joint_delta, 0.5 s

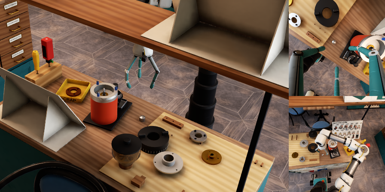R joints 93 47 -88 111 -88 94 -34, 437 -138 1037, 0 -1 -100, 13 -99 1, 95, tips 0 -53 199, 47 27 199, -47 27 200. Torso joints 407. Base. Camera 1653 625 1991, -70 -42 -58, -55 83 6

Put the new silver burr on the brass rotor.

R458282463439451446851501t500500500i500500500m500500500 T497 B500500500
